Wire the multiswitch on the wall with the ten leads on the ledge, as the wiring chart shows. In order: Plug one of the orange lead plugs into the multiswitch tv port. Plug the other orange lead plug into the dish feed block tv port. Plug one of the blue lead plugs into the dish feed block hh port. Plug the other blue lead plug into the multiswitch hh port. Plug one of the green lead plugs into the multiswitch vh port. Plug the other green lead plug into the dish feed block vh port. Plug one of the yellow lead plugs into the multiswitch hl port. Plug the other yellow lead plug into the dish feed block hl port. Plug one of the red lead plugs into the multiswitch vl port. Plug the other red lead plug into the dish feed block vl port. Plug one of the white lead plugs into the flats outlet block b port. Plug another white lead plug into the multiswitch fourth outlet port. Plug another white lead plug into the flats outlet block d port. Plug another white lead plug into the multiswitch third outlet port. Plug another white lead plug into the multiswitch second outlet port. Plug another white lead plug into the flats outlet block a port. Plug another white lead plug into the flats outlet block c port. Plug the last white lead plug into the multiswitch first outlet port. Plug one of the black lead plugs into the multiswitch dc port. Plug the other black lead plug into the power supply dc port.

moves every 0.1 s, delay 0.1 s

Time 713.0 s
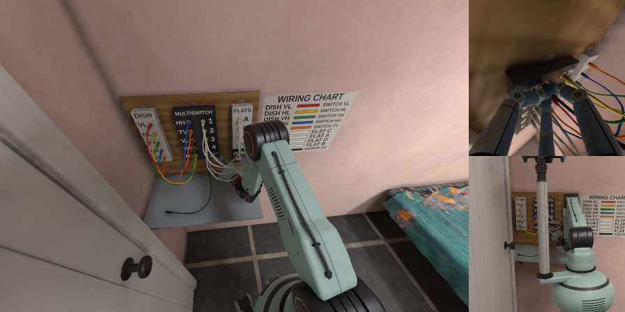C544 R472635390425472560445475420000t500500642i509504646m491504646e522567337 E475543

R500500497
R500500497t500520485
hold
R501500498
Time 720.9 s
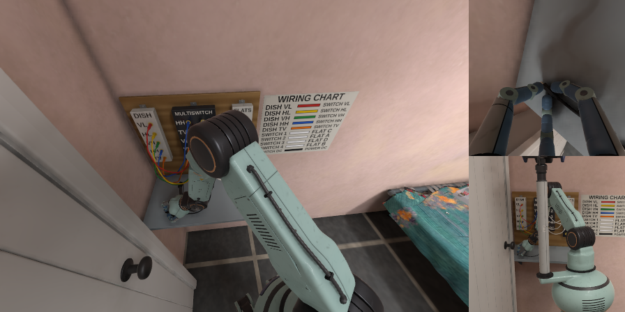C544 R426671339432572515570569484013t500486647i513508647m487508647e496546308 E475543

Rt500506500i496497500m505497500
Rt500506500i495497500m505497500
Rt500506499i499500499m501500499
Rt500503498i494497497m506497497
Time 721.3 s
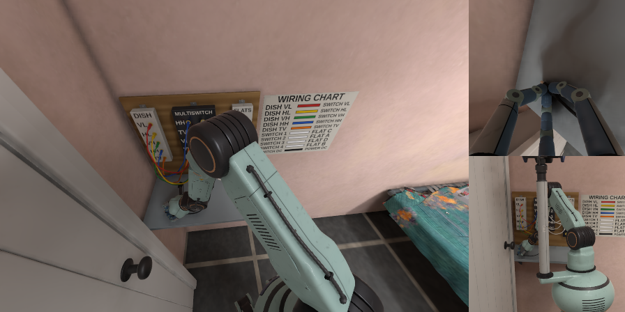C544 R426671339432572515570569484004t500494647i511505648m490505648e496546308 E475543

Rt500511493i483491489m518491488
Rt500520485i471484477m530484476
Rt500522484i468483473m532483472
Rt500521484i468484472m532483471
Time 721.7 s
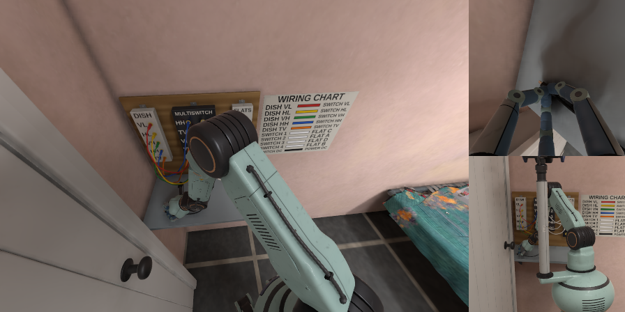C544 R426671339432572515570569484000t500497644i509503646m491503646e496546308 E475543

Rt500523482i465482467m535481466
hold
hold
R502497499
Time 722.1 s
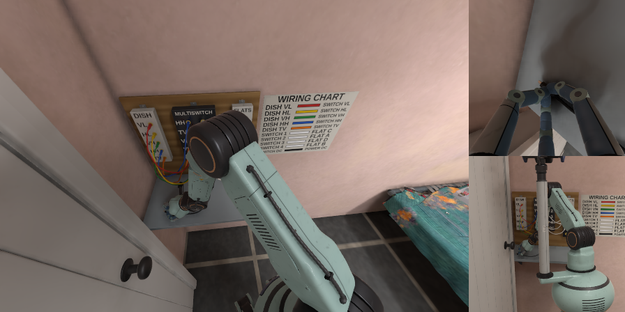C544 R426671339432572515570569484000t500498643i509502646m491503646e496546308 E475543

R505494496498500501500
R515492489494502502500
R526490482491504503500
R535487475488506504500
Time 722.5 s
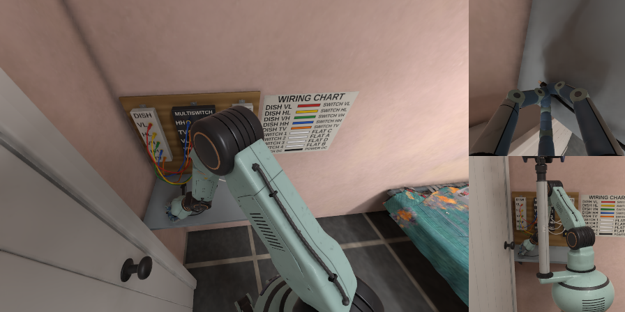C544 R433668334431571512567570476000t500498643i509502646m491503646e500541307 E475543

R539484472486507505500
R538476475485508505500
R536468480485508505500
R533461487486507505500
